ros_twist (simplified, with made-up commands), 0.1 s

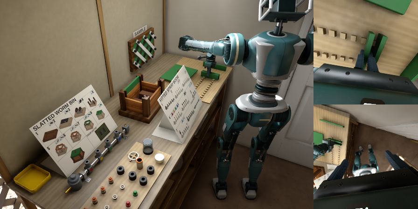R 404 -103 1332, 0 0 -100, 0 -100 0, 110. L 425 246 897, 0 0 -100, 88 -48 0, 11. Base. Camera -1241 632 1835, 80 1 -59, 1 -100 -1

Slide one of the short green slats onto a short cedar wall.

right_twist: {linear: {x: 0.000, y: 0.000, z: 0.000}, angular: {x: 0.00, y: 0.00, z: 0.00}}
right_gripper: {position: 0.110}
left_twist: {linear: {x: -0.001, y: 0.000, z: 0.092}, angular: {x: 0.00, y: 0.00, z: 0.00}}
left_gripper: {position: 0.000}
cmd_vel: {linear: {x: 0.000, y: 0.000}, angular: {z: 0.00}}
